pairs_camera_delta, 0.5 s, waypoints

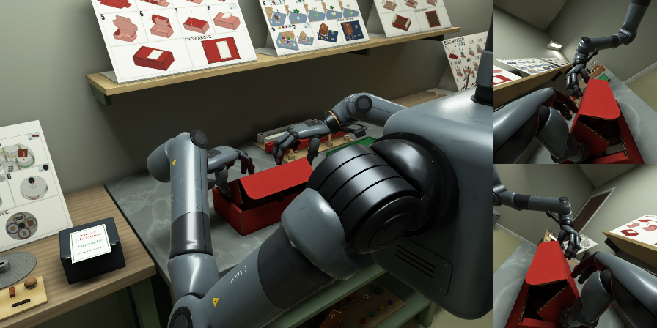R 120 -4 1019, -40 87 30, -90 -30 -33, 59, tips 16 6 123, 27 83 125, 6 82 124, -13 41 66. L -19 42 942, 36 62 70, -55 74 -38, 57, tips 16 -9 123, 27 -85 124, 6 -81 124, -13 -40 66. Base. Camera 555, -5 -90 -42

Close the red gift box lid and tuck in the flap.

R: position x=+32 y=-19 z=-44 rotation rx=+1.7 ry=+20.9 rz=+11.9 grip=+6 thumb thumb_x=+0 thumb_y=-1 thumb_z=+0 index index_x=+0 index_y=+5 index_z=+0 middle middle_x=+0 middle_y=+6 middle_z=+0 ring ring_x=+0 ring_y=+0 ring_z=+1 | L: position x=+3 y=+3 z=-8 rotation rx=-0.9 ry=+1.2 rz=+1.5 grip=+8 thumb thumb_x=+0 thumb_y=+4 thumb_z=+0 index index_x=+0 index_y=-3 index_z=+0 middle middle_x=+0 middle_y=-4 middle_z=+0 ring ring_x=+0 ring_y=+0 ring_z=-1 | base forward=+0 left=+0 turn_left=+0.0
